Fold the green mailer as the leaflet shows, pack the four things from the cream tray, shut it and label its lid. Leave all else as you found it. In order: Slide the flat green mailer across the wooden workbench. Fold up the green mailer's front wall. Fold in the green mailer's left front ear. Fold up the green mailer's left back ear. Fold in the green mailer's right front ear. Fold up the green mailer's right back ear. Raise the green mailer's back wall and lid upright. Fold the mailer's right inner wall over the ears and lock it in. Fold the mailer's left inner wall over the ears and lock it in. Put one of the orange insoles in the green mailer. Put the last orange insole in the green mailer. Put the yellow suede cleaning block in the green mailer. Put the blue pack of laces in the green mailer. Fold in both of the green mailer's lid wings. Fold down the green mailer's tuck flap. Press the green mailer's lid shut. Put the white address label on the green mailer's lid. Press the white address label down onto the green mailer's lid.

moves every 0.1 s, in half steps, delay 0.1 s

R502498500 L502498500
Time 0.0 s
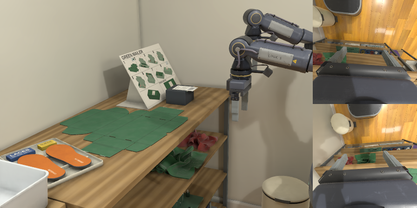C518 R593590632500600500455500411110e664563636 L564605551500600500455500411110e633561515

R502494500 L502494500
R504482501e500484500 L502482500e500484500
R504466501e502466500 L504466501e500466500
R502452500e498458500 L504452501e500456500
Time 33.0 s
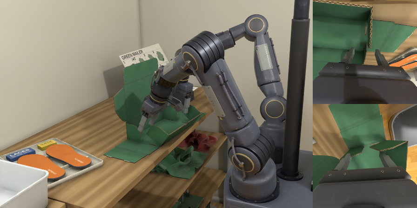C518 R514626636487599509568516428088e595541630 L482627580460588525446499416063e527541499

L502560500502500502489
L480542513
L465522521498500498481
L460516525
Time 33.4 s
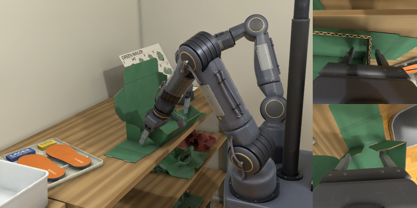C518 R514626636487599509568516428088e595541630 L481638581458587527446500416061e525541503

L458520525498500500479
L474520515
L489516505502500500490
L498516500
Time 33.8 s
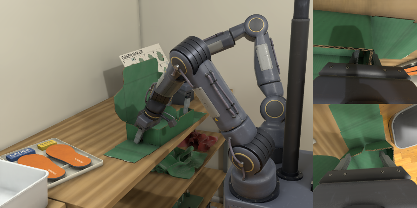C518 R514626636487599509568516428088e595541629 L474640585460588526446500416026e519545508

L496518497500498502477
hold
hold
hold
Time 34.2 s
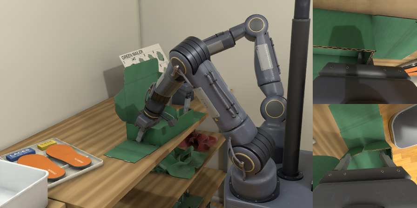C518 R514626636487599509568516428088e595541630 L474640586460588525446500416003e518545509

hold
hold
R504470503496506497493
R507438509496516497462
R519446535494536497500
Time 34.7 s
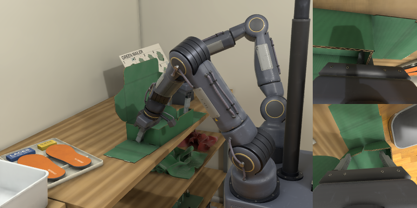C518 R514624636487599508567515427088e596541629 L474640585460588525446500416002e518545509

R534484561492556497460
R542500576492566497460
R544506579492566497460
R544512579492568497460
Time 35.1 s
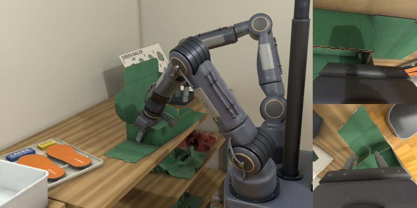C518 R521618648492599507536510407051e600540629 L474640585460588526446500416002e518545509

R543520572494566497463
R545530573494566497500
R541538568492566497500
R539546566492568497500
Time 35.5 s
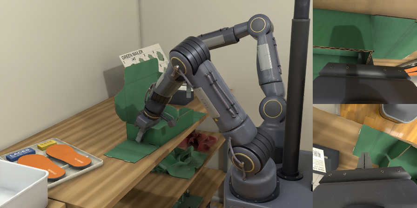C518 R529621662496600505492505400001e600541631 L473640585460588526446500416002e518545509

R535550555494560499500
R525560536498538500500
R512562516500512500500
R505540505
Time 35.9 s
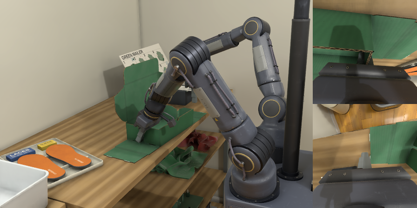C518 R537634676499600500446500416000e597544635 L473640585460588526446500416002e518545508

R502512500500500500500
R500500498
hold
hold
R497504494
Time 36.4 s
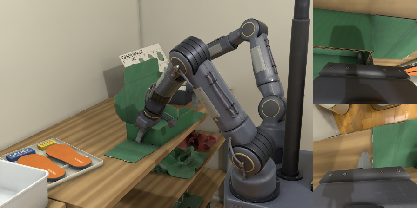C518 R538639677499600500445500416000e596545637 L473640585460588526446500416002e518545509

R493510489
R492514487
R491512489
R492506487
